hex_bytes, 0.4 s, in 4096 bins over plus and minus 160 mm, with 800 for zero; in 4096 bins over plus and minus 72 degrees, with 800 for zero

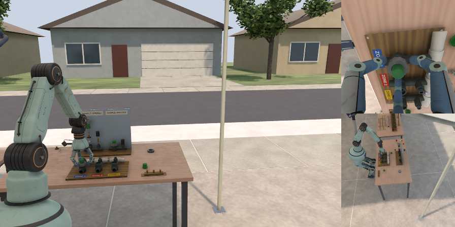R -516 619 1411, 0 100 -1, 49 1 87, 59, tips 0 -37 147, 32 19 146, -32 19 146. Base. Camera 685, 0 23 97, 100 1 0

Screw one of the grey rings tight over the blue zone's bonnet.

8008008007F97FA2F4964800800800800800800800800800800800800
